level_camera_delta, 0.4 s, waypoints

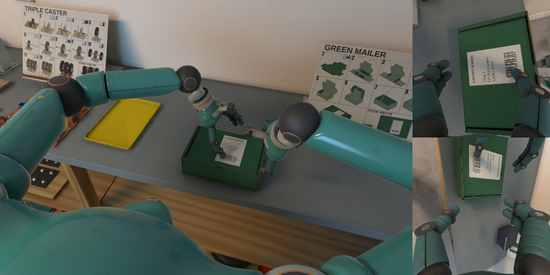R 166 515 501, -3 85 52, 17 -51 84, 79, tips 0 -49 146, 12 48 147, -12 48 147. L 85 586 629, 54 84 -4, -42 23 -88, 110, tips 0 64 145, 12 -64 146, -12 -63 147. Base. Camera 1551, 1 68 73, 100 -2 0

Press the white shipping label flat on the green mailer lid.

R500500500500500500501t500500500i500500500m500500500 L534490488501500500501t500500500i500500500m500500500 B500500500
